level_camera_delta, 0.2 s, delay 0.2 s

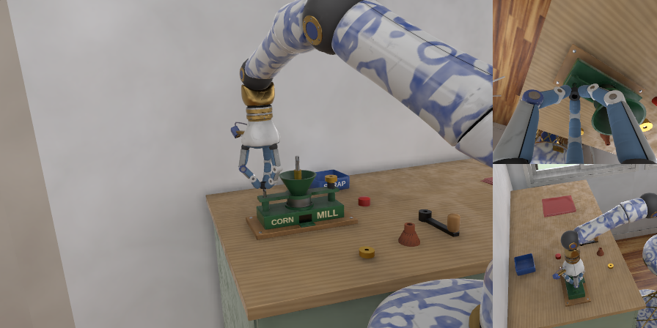R 23 253 854, 0 100 0, 98 0 21, 13, tips 0 -15 145, 12 7 145, -12 7 145. Base. Camera 369, -2 23 97, 100 8 0

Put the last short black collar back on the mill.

R500503500500500500487t500507497i491494495m508497496 B500500500
